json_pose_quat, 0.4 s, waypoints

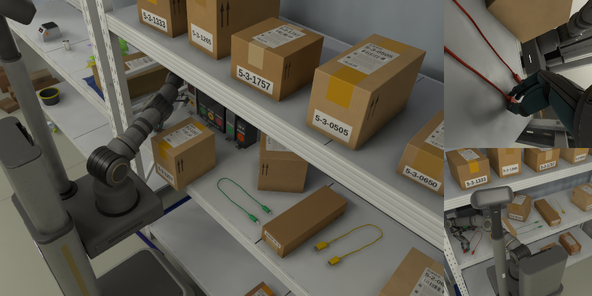R 394 263 14, -25 22 -94, -80 -60 7, 12, tips 12 23 104, 21 45 106, 5 50 105. Base. Camera -235 -887 1029, 49 57 -66, 76 -65 0
{"arm": {"position": [0.394, 0.263, 0.014], "rotation": [0.041, -0.879, 0.447, 0.162], "gripper": 0.012, "thumb": [0.012, 0.023, 0.104], "index": [0.021, 0.045, 0.106], "middle": [0.005, 0.050, 0.105]}, "base": [0.000, 0.000, 0.000]}

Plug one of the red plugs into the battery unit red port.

{"arm": {"position": [0.396, 0.262, 0.023], "rotation": [0.046, -0.875, 0.454, 0.162], "gripper": 0.000, "thumb": [0.014, 0.043, 0.098], "index": [0.018, 0.036, 0.101], "middle": [0.004, 0.041, 0.101]}}
